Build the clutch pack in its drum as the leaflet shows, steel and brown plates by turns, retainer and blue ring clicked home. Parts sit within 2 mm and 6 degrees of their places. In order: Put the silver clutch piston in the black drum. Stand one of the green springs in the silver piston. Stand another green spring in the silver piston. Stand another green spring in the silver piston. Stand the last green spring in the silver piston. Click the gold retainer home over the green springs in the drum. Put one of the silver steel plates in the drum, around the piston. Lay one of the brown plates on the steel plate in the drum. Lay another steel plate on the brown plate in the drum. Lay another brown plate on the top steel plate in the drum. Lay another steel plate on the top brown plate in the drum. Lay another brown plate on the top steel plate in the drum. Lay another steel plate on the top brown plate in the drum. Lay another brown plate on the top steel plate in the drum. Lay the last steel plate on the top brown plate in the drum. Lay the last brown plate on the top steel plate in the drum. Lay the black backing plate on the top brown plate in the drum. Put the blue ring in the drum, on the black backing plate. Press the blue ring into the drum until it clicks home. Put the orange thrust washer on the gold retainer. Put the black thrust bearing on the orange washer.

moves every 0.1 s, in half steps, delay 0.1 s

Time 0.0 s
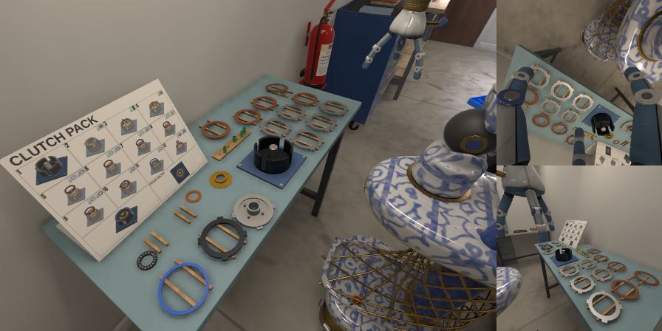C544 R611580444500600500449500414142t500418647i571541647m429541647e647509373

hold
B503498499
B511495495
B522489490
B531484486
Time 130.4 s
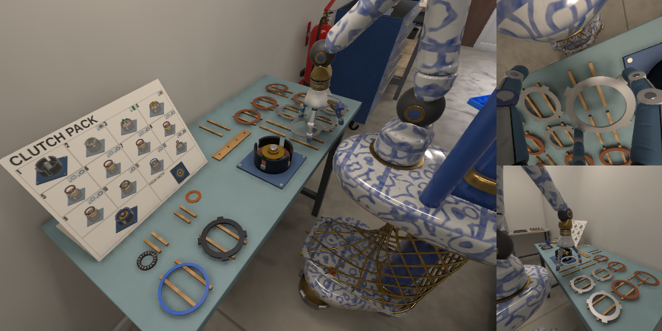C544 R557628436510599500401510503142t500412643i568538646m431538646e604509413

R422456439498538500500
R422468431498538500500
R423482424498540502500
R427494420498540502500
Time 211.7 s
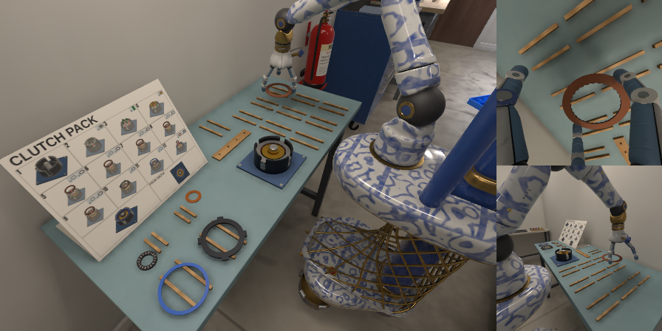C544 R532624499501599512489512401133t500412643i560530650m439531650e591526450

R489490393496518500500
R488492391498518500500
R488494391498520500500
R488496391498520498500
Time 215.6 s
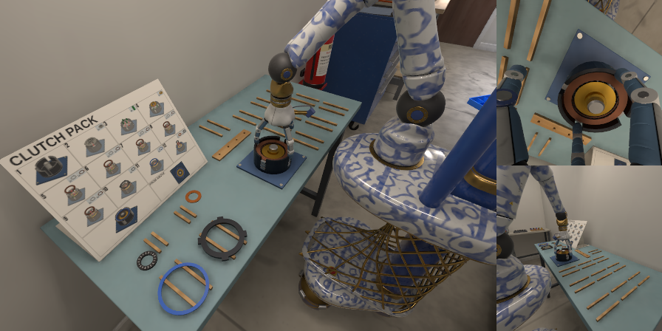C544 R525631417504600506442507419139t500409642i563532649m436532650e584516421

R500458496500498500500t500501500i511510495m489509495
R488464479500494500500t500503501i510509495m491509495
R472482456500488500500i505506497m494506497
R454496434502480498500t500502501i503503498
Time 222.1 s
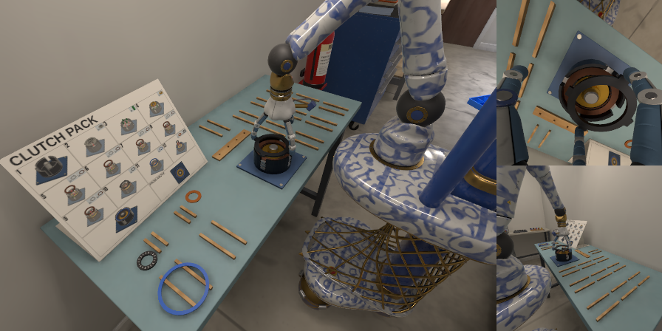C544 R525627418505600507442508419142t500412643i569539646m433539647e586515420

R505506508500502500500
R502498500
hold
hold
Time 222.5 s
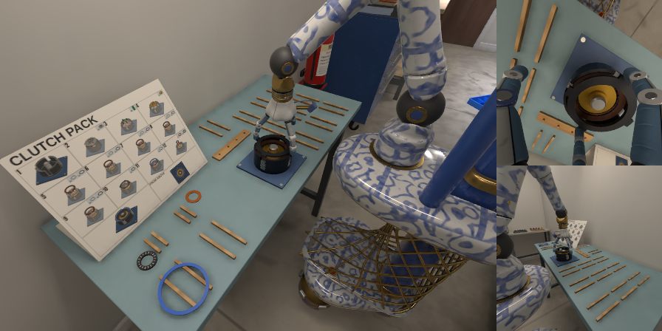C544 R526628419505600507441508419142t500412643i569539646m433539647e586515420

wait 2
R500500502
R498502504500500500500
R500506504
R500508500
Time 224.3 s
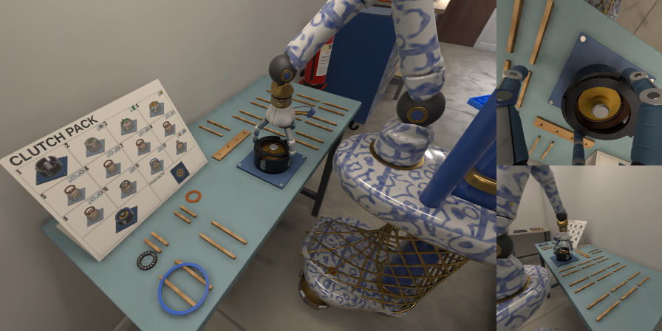C544 R526633419506600507440509421142t500412643i568538645m431539645e583517421

R502500500500506500500
hold
hold
R498500502500496502500
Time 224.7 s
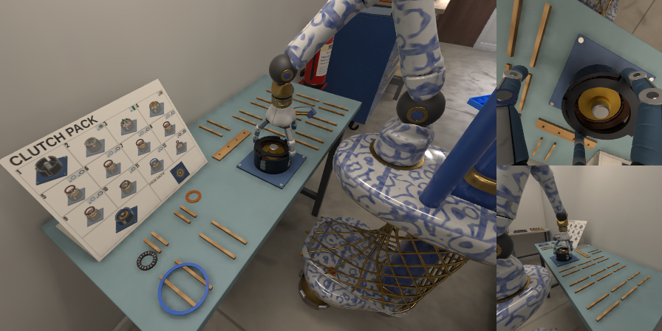C544 R527633419506600506438509422142t500412643i567537646m430541645e583517421

R496500504500490502500
R494500505502488500500
R494498505502488500500
R496498502500492502500
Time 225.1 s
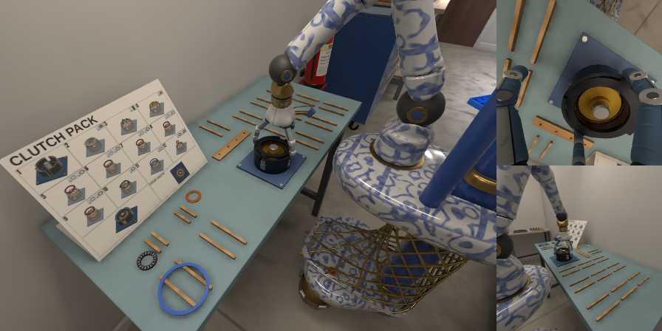C544 R526633419505600507445509417142t500412643i568539645m431537646e583517421

Ri496499502m504502502
R500498500500504500500i494497503m507504502
R500498500500508500500i492495504m509505502
R502498500500508500500i488494505m512504502
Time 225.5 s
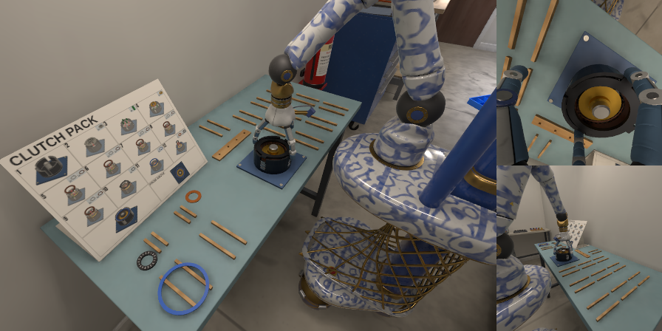C544 R526633419505600507443509419142t500412643i570539646m432540646e583517421

Ri484494505m513502503
Ri480494504m514498503
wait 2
Ri499501500m501498500
Ri501500500m500501500
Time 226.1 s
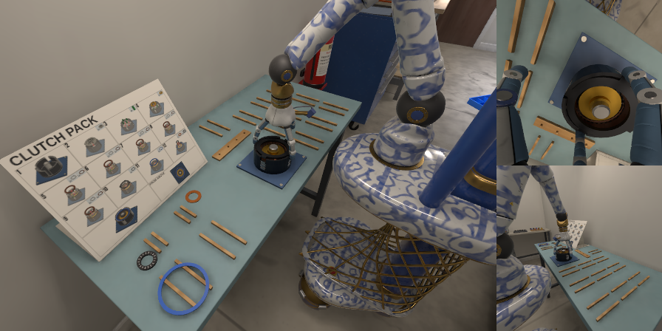C544 R526633419505600507441509420142t500412643i569537646m432541646e583517421

Rt500499500i501501500m500502500
Rt500498500i501501501m500502501
Rt500497499i501501501m499502501
Rt500497498i502501500m498502500
Rt500497498i505504497m494502497
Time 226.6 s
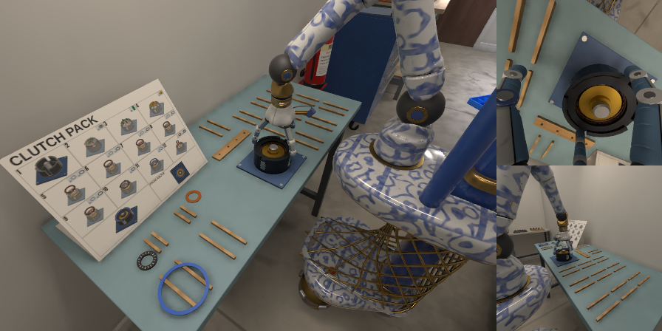C544 R526633419505600507441509419142t500410642i572539646m430543646e583517421

Rt500501500i504504497
Rt500503502m496500498
Ri501502499
hold
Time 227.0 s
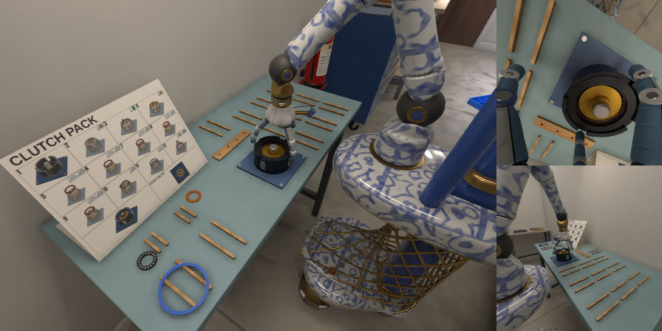C544 R526633419505600507441509419142t500410642i576543644m425544644e583517421

Rt500501501
R500500500
Rt500501500
R500498500
R500494500
R500488500
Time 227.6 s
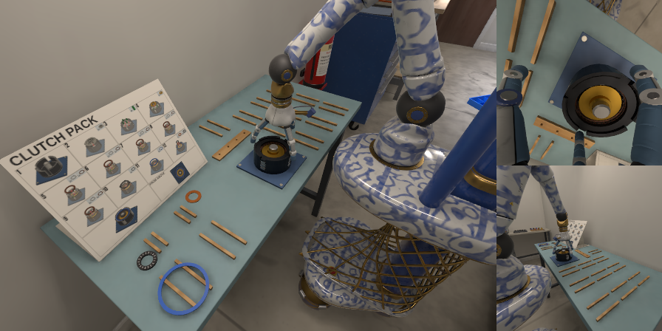C544 R526632419505600507441509419142t500412643i576543643m424544644e583517421

R500480500
R500474500
R500470500
R500470500
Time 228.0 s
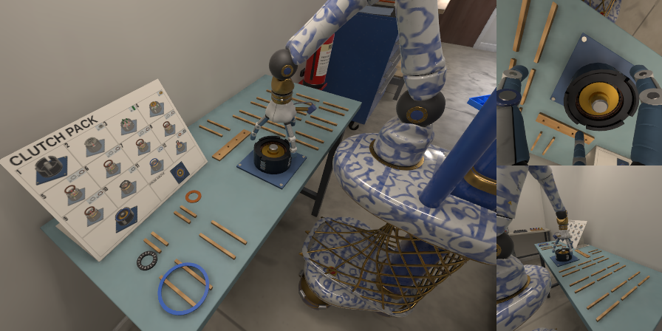C544 R526628419505600507441509419142t500412643i576543643m424544644e587515420

R500480500
hold
hold
hold
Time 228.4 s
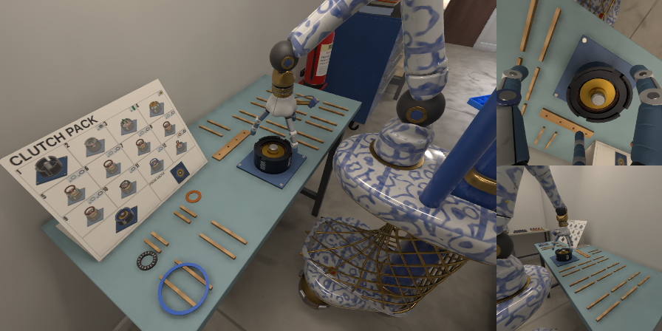C544 R526625419505600507441509419142t500412643i576543643m424544644e588514419

B500501500
B499506500
B499512500
B498519500
B497524500
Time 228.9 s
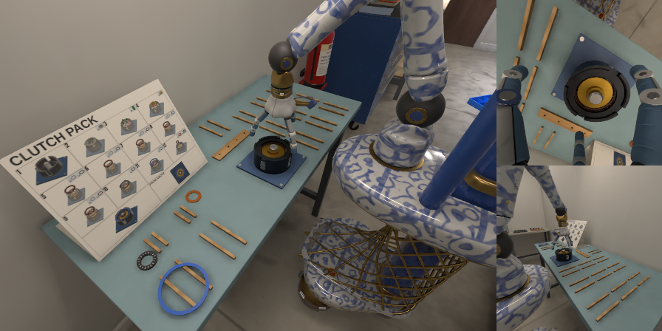C544 R524625416505600507441509419142t500412643i576543643m424544644e585514415

B497530500
B497535501
B496540501
B495543500
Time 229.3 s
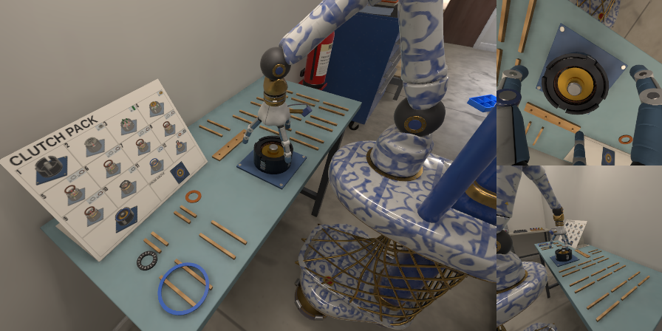C544 R517625404505600507442509419142t500412643i576543643m424544644e578514402

B495546500
B495548500
B495549500
B495549500
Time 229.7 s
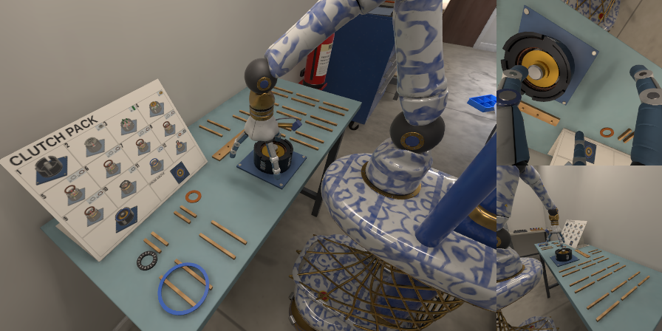C544 R508625387505600507442509419142t500412643i576543643m424544644e568514385

B495548501
B495547501
B495544500
B495541500
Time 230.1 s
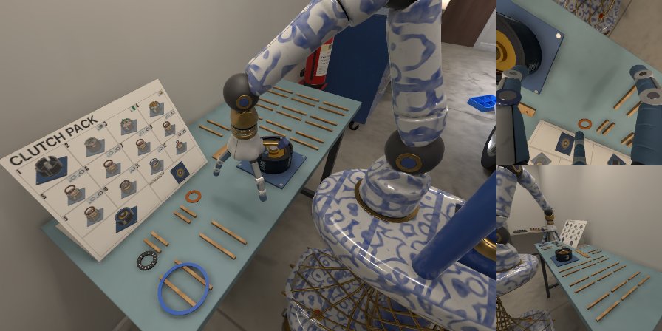C544 R497625369505600507442509419142t500412643i576543643m424544644e558514367

B496537500
B497532500
B498527500
B498521501
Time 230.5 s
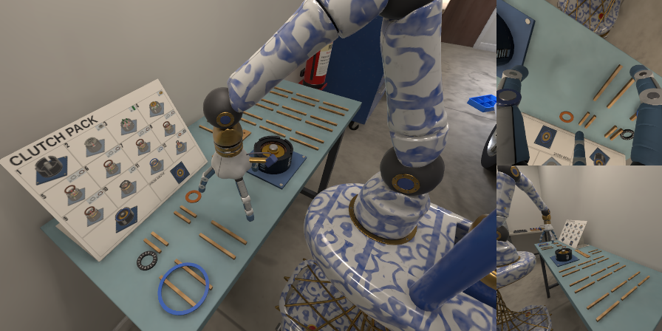C544 R490625356505600507442509419142t500412643i576543643m424544644e551514355

B498514500
B499507500
hold
hold
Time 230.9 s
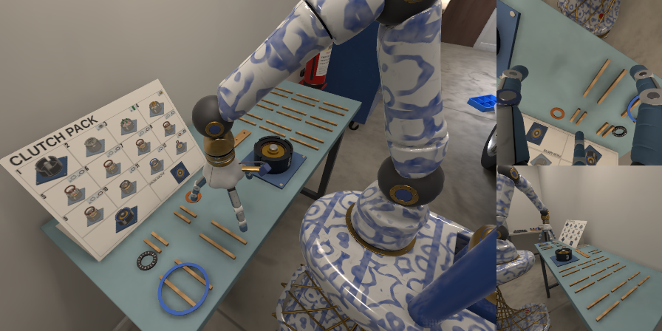C544 R488625351505600507442509419142t500412643i576543643m424544644e549514352

hold
R490496479
R478494456500502500500
R466502431500504500500
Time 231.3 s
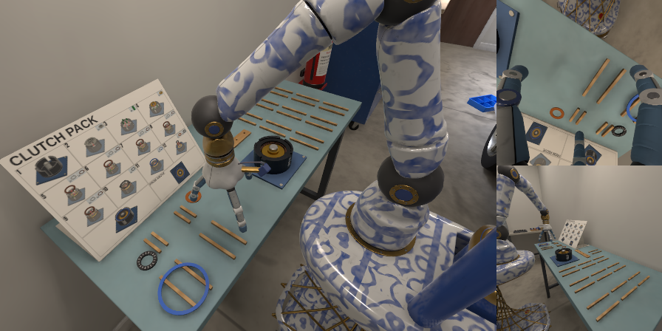C544 R486624348505600507442509419142t500412643i576543643m424544644e547515351

R456510416500504500500
R452520408502504498500
R452524406502506500500
R454530410500506500500
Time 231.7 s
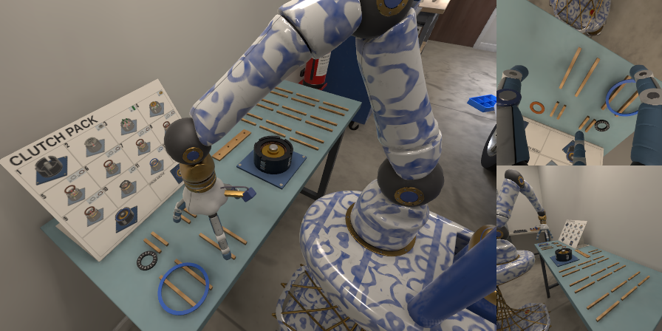C544 R477627331507599508439511421142t500412643i576543643m424544644e535521347

R461534417
R468538437500504502500
R480534460
R490522481
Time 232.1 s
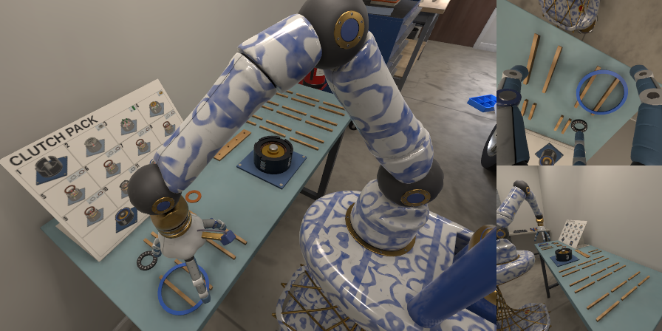C544 R469634315507599509436511424142t500412643i576543643m424544644e524528341

hold
hold
hold
hold
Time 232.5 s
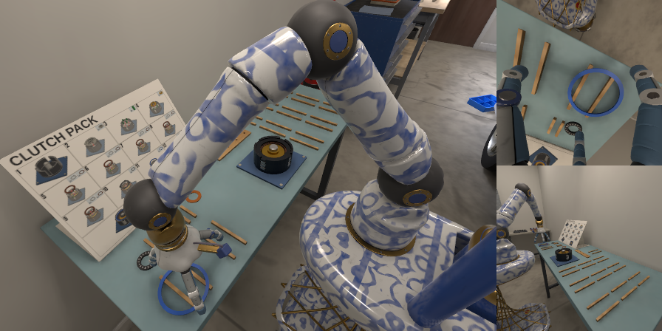C544 R468636314506599508436511424142t500412643i576543643m424544644e523529341

R500510502
R502522502
R502532502
R502536504
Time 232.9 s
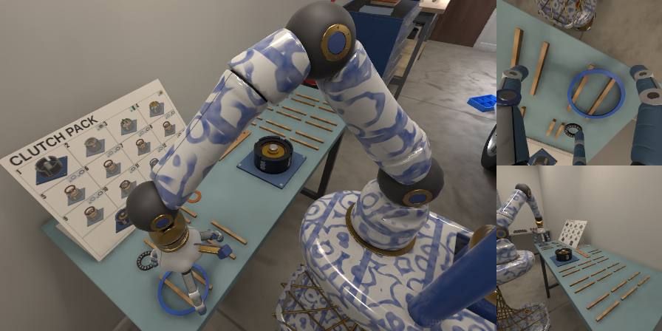C544 R468639314506599508436510424142t500412643i576543643m424544644e521530341

R502532504
R500522500498500500500
hold
R500502500
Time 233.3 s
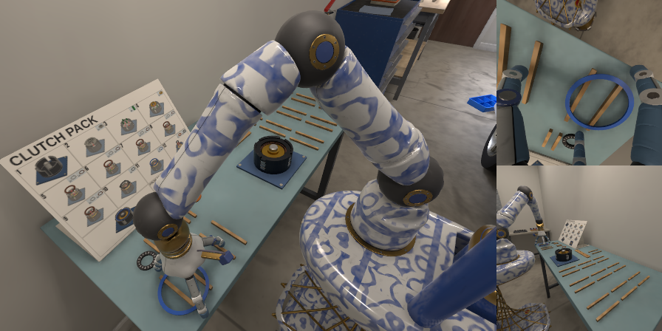C544 R469645314507599508436510424142t500412643i576543643m424544644e519532341

hold
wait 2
Ri493497502m506496502
Ri485492506m515491506
Ri485492506m515491506
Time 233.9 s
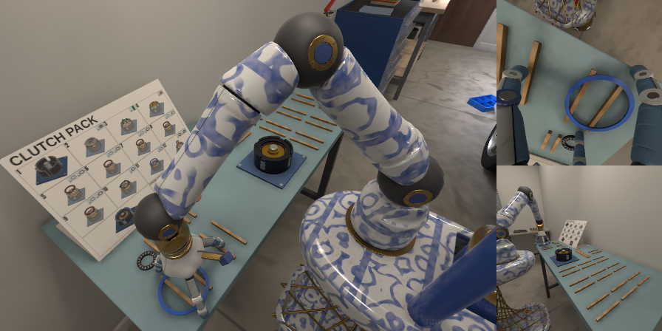C544 R469645314506600507436510424142t500412643i573542645m427542645e519532341

Ri485491505m515491505
Ri485491503m515491503
Ri484492503m515491503
Ri483494503m516493503
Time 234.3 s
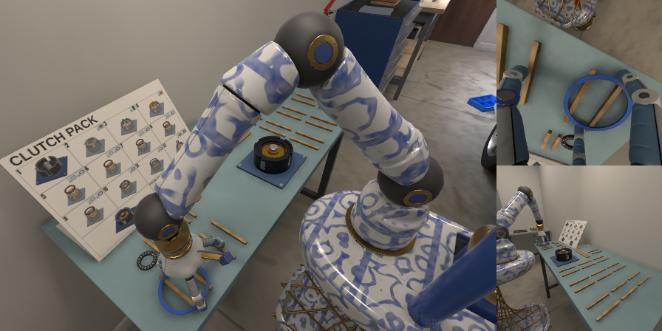C544 R468645314506600507436510424135t500412643i561533649m438533649e519532341

Ri482497502
hold
hold
R503476506m516496502
R507452513
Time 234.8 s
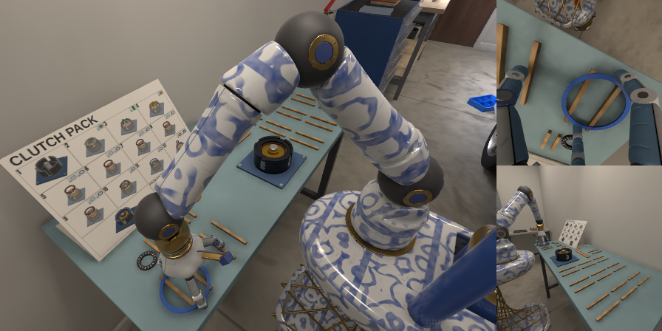C544 R469645314506600507436510424134t500412643i560531650m438531650e520531342

R521438536
R533438559500498500500
R543448579
R548460588500498498500
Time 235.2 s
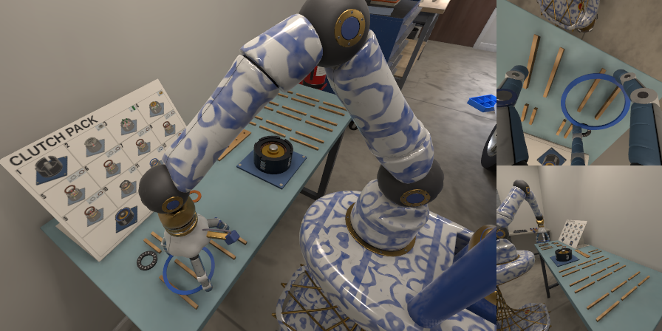C544 R474632324506600507437509423134t500412643i560531650m438530650e533522346

R548470592500498498500
R550476594500498498500
R550480594500498500500
R550482594500498500500
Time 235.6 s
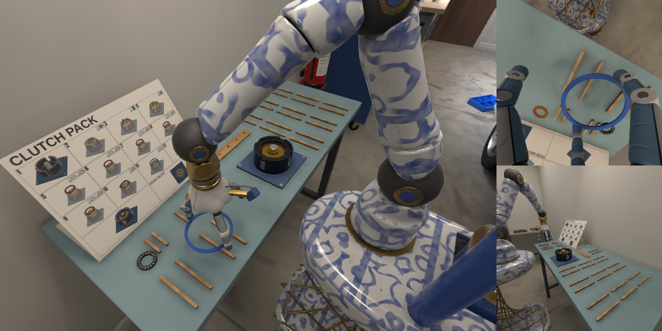C544 R484626343506600507438509422134t500412643i560531650m438530650e547515351

R552486594500498500500
R552488594
R553490596502498498500
R551492596
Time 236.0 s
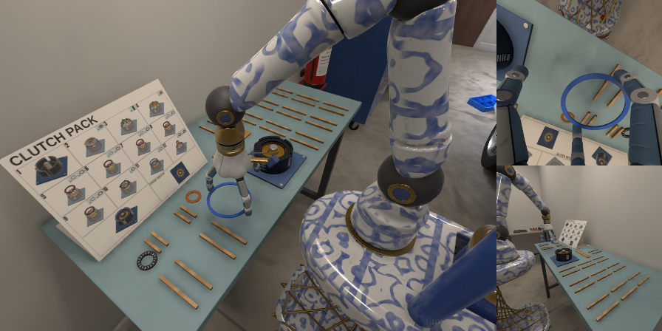C544 R495623363505600506439508421134t500412643i560531650m438530650e557512352

R551494596500498500500
R552496594500498500500
R552498594502498500500
R553500596502498500500
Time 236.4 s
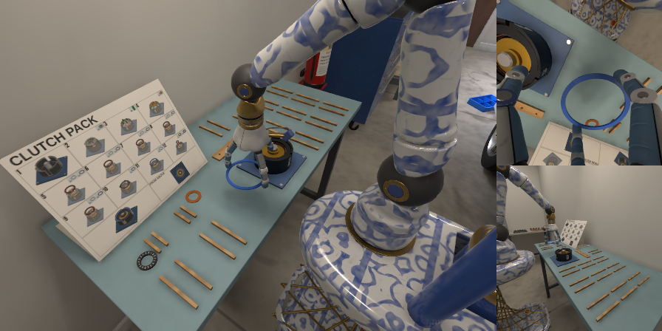C544 R506623383505600506440507420134t500412643i560531650m438530650e562511354

R553502596
R552504594500498500500
R550508592
R548512586502498498500
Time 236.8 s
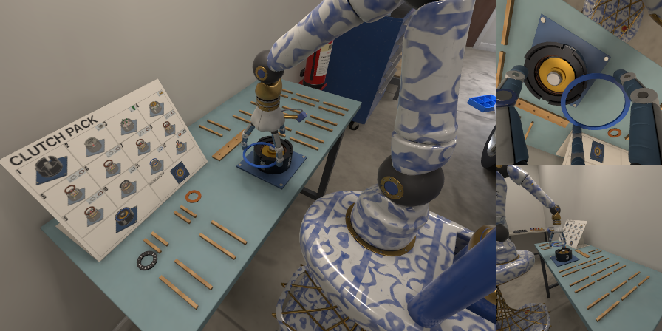C544 R517623403504600505442507419134t500412643i560531650m438530650e564512360

R538516569
R526518546502498500500
R512512523
hold
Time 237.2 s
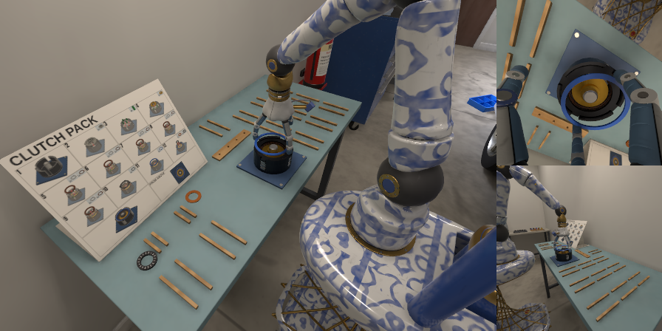C544 R524627416504600506443507418134t500412643i560531650m438530650e564514366

R500500500
hold
hold
hold
hold
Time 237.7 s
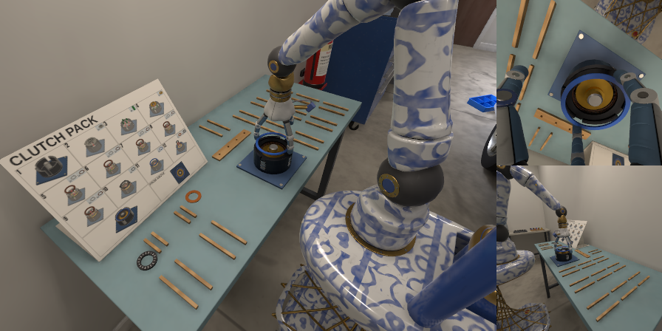C544 R524627417505600506443508418134t500412643i560531650m438530650e564514366

R502500498
R504502496498502500500
R504504496
R502504500
R500504500
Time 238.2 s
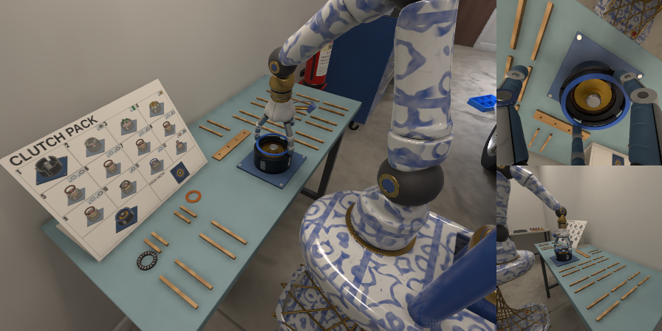C544 R525628416505600505442507419134t500412643i560531650m438530650e564514366

R500506500
hold
hold
hold
